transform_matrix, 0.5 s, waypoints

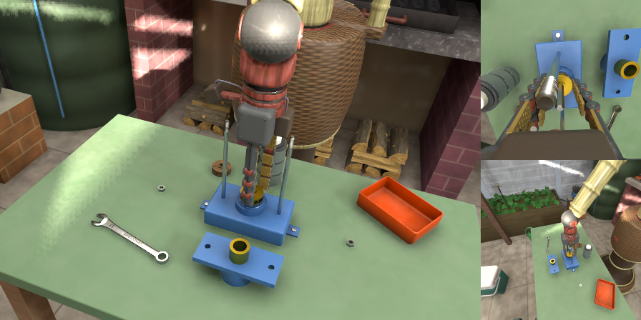R 604 134 84, -1 -1 -100, 99 10 -1, 40. Camera 1091 317 547, -72 -31 -62, -44 89 6
matrix: -0.102 0.995 -0.009 0.604 0.995 0.102 -0.005 0.134 -0.004 -0.009 -1.000 0.084; gripper: 0.040

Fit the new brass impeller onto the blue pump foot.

matrix: -0.102 0.995 -0.009 0.604 0.995 0.102 -0.005 0.134 -0.004 -0.009 -1.000 0.081; gripper: 0.034
